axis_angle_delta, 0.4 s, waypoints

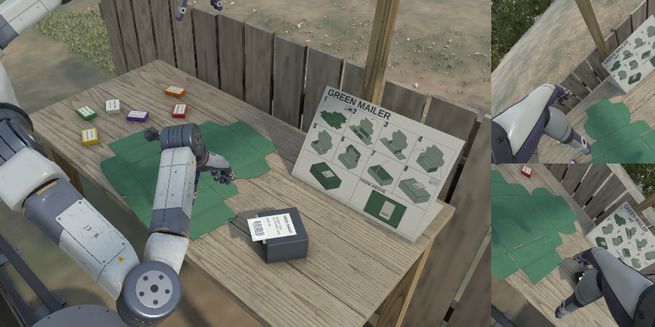R 442 -243 191, -11 -5 -99, 92 37 -12, 96, tips 15 -12 123, 21 106 124, 4 106 125, -13 107 122, -28 104 102. L 625 24 516, 0 0 -100, -100 0 0, 96, tips 15 12 123, 21 -106 124, 4 -106 125, -13 -107 122, -28 -104 102. Base. Camera 28 -958 956, 46 61 -64, 80 -61 -1

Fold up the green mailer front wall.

right position: -3.3 15.1 -0.1; rotation: 0.33 -0.53 0.78 17.3
left position: 0.0 0.0 0.0; rotation: -0.94 -0.33 -0.12 0.1
